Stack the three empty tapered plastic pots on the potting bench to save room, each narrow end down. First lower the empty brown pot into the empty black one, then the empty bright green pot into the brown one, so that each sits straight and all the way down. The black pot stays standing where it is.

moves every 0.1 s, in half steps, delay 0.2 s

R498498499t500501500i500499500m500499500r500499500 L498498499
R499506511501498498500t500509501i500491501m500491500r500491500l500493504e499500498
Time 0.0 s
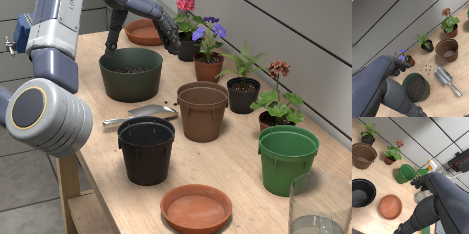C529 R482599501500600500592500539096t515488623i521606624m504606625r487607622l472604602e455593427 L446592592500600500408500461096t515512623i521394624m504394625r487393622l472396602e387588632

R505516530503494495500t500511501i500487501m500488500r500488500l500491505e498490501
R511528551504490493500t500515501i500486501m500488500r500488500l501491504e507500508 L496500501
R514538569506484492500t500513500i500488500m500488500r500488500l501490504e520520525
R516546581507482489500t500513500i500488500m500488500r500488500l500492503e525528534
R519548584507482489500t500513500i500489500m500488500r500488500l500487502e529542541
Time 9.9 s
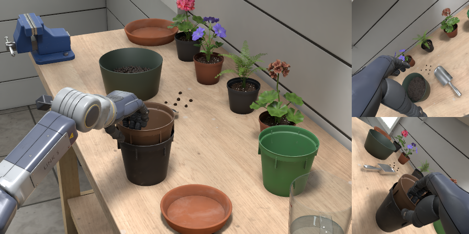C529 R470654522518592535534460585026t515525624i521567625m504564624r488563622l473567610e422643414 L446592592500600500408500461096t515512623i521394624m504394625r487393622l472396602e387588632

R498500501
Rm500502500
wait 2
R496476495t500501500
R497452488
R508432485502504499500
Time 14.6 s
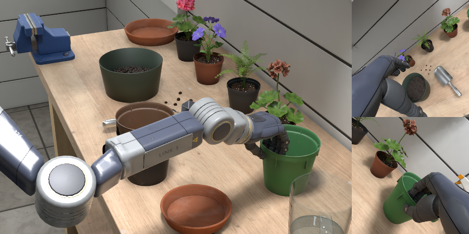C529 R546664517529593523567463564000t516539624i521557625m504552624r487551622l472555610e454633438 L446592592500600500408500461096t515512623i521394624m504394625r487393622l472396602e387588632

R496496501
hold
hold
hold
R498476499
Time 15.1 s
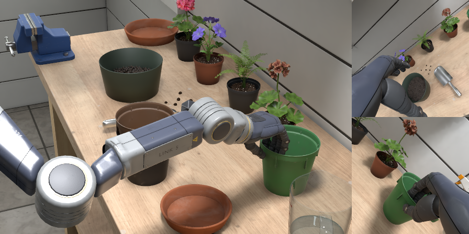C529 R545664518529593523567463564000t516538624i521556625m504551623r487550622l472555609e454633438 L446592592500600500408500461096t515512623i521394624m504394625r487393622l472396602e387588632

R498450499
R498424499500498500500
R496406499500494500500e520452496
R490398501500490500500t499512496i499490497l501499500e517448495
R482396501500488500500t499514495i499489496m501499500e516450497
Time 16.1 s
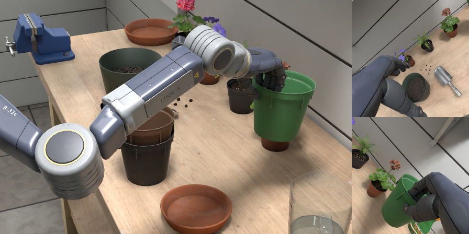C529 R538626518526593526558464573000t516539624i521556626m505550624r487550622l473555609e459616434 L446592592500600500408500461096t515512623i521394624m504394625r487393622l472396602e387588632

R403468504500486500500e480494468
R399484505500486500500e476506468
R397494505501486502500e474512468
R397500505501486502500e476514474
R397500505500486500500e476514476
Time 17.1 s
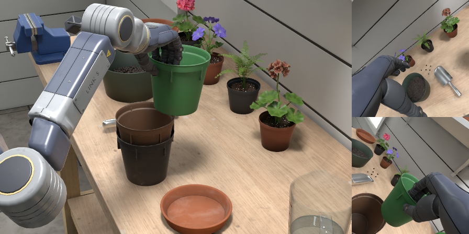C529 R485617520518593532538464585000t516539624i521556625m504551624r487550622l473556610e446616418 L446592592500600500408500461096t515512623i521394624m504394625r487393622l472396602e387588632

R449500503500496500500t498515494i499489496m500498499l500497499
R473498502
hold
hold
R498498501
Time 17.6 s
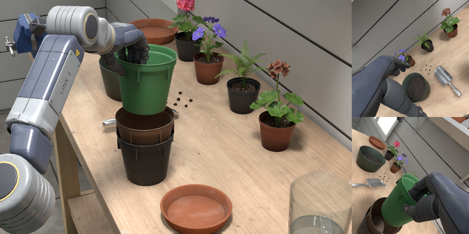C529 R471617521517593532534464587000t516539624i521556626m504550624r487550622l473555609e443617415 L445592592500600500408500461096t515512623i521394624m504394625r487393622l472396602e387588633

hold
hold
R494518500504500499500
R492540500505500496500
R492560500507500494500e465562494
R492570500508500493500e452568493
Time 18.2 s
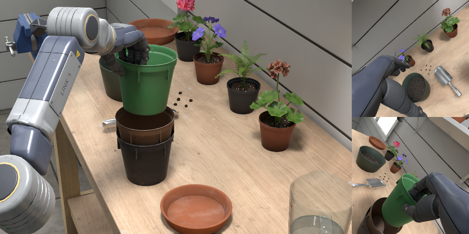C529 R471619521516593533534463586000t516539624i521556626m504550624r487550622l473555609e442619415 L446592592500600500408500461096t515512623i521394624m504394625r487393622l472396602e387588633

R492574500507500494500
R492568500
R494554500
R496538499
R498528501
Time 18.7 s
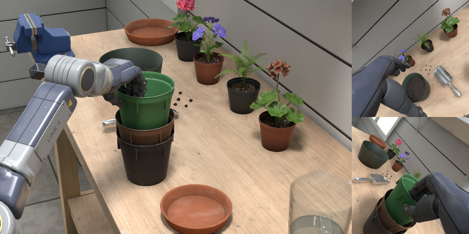C529 R470639522520590538532457584000t516539624i521556626m504550624r487550622l473555609e428639414 L445591592500600500408500461096t515512623i521394624m504394625r487393622l472396602e387588632

R498522501
R498512499
Rt497515495l501498499
hold
hold
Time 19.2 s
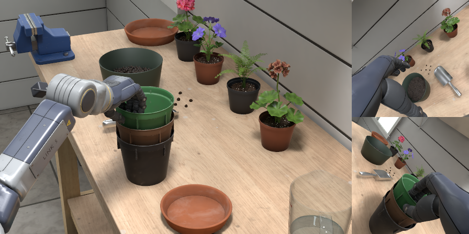C529 R470645522520590538532457584000t516539624i521556626m504550624r487550622l473555609e425642415 L446592592500600500408500461096t515512623i521394624m504394625r487393622l472396602e387588632

Rt499508497i500494498m500499499l500499500
Rt500500499i500499500m500499500l500500501
Rt500498500i500501500m500502500r500502500l500502500
Rt500498500i500503500m500503500r500503500l500503500
R496500501500502500500t500497500i500504500m500505500r500505500l500504499
Rt500492500i500508500m500511501r500511500l499509500
Rt499483500i500515500m500515501r500520500l500513500
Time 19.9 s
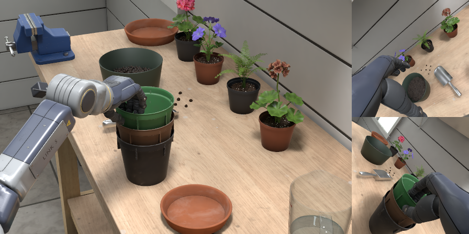C529 R470645522521590538533457584006t516535624i521559626m504553624r487553622l473558609e425642415 L445592592500600500408500461096t515512623i521394624m504394625r487393622l472396602e387588632

R498496499t499478500i500521499m500525501r500522500l499519501
R496478495t499474500i500525500m500527501r500525500l500524500
R493456492t500476500i500523500m500522502r500526500l498525497
R493434483t500484500m500518500l500517496e525454484
R492418473r500511499l500509497e521444479
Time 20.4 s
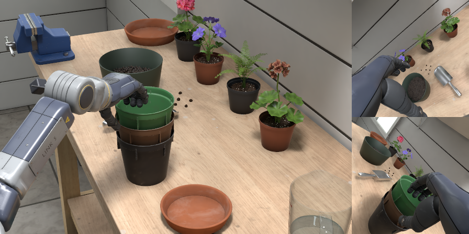C529 R469641521521590538533457584067t515506625i521589626m504586626r487585623l472588609e427640414 L446592592500600500408500461096t515512623i521394624m504394625r487393622l472396602e387588632

R490414459e505450474
R490422445l501501500e486462473
R491432434l501500500e474474474
R492442431e468484476
R494458443e472492481
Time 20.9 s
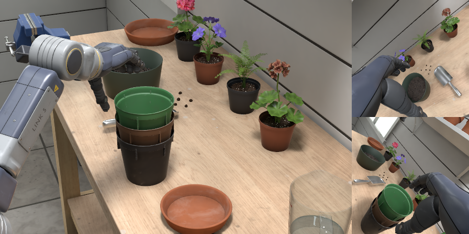C529 R467620509521590538533457584083t515498625i521595626m504596625r487596622l472596606e425628407 L445592592500600500408500461096t515512623i521394624m504394625r487393622l472396602e387588632

R495474462e483496491
R496488480e490498495
R498496494
hold
hold
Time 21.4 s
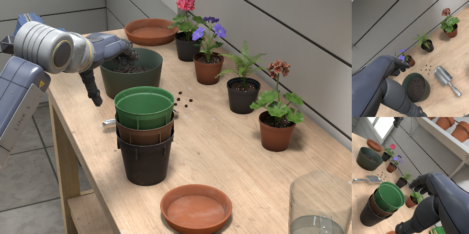C529 R466613499521590538533457584083t515498625i521595626m504596625r487596622l473597606e421626404 L446591592500600500408500461096t515512623i521394624m504394625r487393622l472396602e387588632

hold
hold
hold
hold
hold
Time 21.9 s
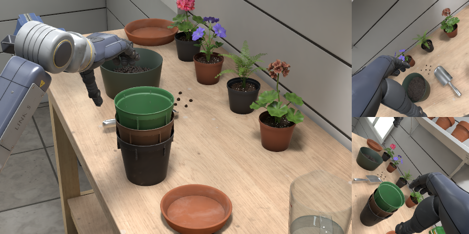C529 R467613499521590538533457584083t515498625i521595626m504596625r487596622l473597606e421626404 L446592592500600500408500461096t515512623i521394624m504394625r487393622l472396602e387588632

hold
hold
hold
hold
hold
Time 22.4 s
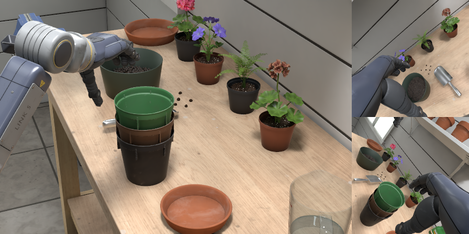C529 R467613499521590538533457584083t515498625i521595626m504596625r487596622l473597606e421626404 L446592592500600500408500461096t515512623i521394624m504394625r487393622l472396602e387588632

done
